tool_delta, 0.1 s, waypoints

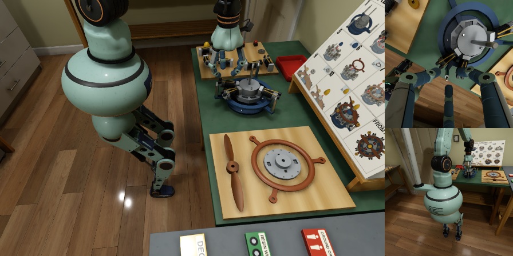R 90 408 618, 2 100 1, 12 1 -99, 38, tips 0 -27 146, 23 13 146, -23 13 146. Base. Camera 1342, -3 74 67, 100 4 0

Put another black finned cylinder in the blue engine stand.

R507446499500499468501t500501500i499500500m501499500 B500500500
